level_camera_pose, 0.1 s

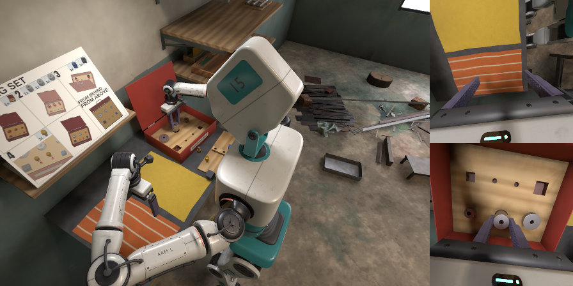R -210 966 1029, 0 100 0, -58 0 -81, 43. L -256 828 434, 0 100 0, 88 0 -47, 128. Base. Camera 1039, 2 74 68, 100 -3 0
R447741507500600500442500419043 L436707359500600500588500453128 B500500500

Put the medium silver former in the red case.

R448741507500600500442500419033 L436707358
